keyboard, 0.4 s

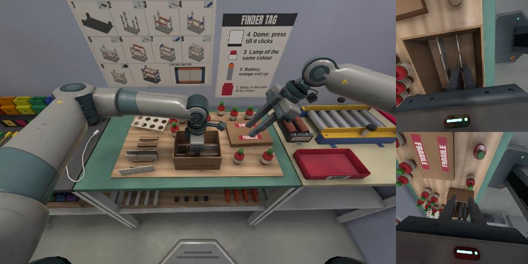R 201 422 394, -47 88 0, 1 0 -100, 38. L -4 560 369, 0 100 0, 1 0 -100, 12. Base. Head 0 48. Camera 613, 0 74 67, 100 0 0

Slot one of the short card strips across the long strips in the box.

R> a1 L> a2 r34 w1
